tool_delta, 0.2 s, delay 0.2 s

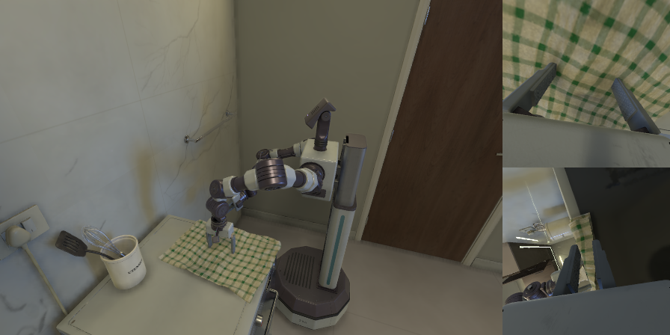R -176 828 1000, -71 24 -66, 18 97 16, 22. L -139 809 747, 0 100 0, -95 0 31, 100. Camera 1683, 0 48 88, 100 1 0

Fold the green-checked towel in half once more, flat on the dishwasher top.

R503501506501497499548 L502503476500501502501
